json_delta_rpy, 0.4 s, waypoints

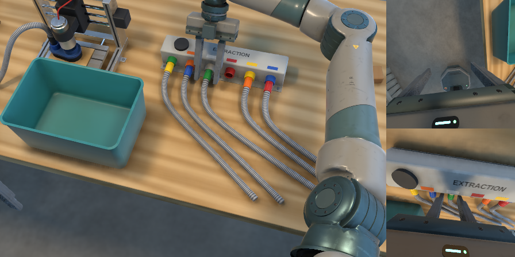R 467 -611 40, -4 50 -86, -100 -8 0, 42. L 634 -2 271, 0 0 -100, 0 -100 0, 128. Camera 181 61 1031, 23 -44 -87, -93 -36 -6

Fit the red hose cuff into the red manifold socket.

{"right": {"position": {"x": -56.1, "y": -16.9, "z": 39.7}, "rotation": {"roll": 0.2, "pitch": 0.0, "yaw": 0.8}}, "left": {"position": {"x": 0.1, "y": 0.2, "z": -0.1}}}
